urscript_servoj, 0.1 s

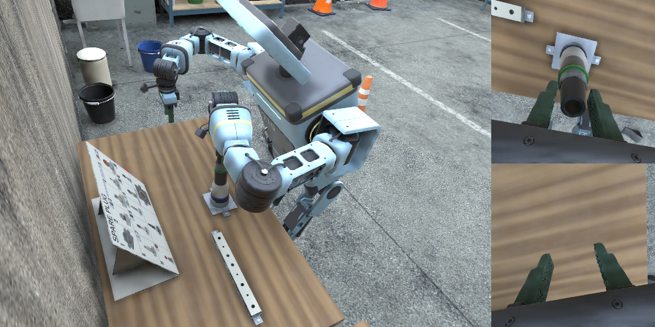R joints 116 71 -93 121 -89 90 -128, 411 -339 166, 0 -1 -100, -1 -100 1, 52. L joints 118 21 -81 123 99 -97 103, 335 40 231, 1 0 -100, 0 -100 0, 38. Torso joints 437. Base. Camera 669 788 954, -37 -64 -67, -90 43 8
servoj([2.0257, 1.2311, -1.6188, 2.1172, -1.5611, 1.5702, -2.2415]) # right
rq_move(134) # right
servoj([2.0559, 0.3635, -1.4197, 2.1543, 1.7248, -1.6854, 1.8052]) # left
rq_move(166) # left
set_torso([0.437])
set_base([0.000, 0.000, 0.0000])

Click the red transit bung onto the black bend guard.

servoj([2.0170, 1.2006, -1.6195, 2.0881, -1.5665, 1.5638, -2.2226]) # right
servoj([2.0629, 0.3636, -1.4108, 2.1493, 1.7368, -1.6915, 1.8020]) # left
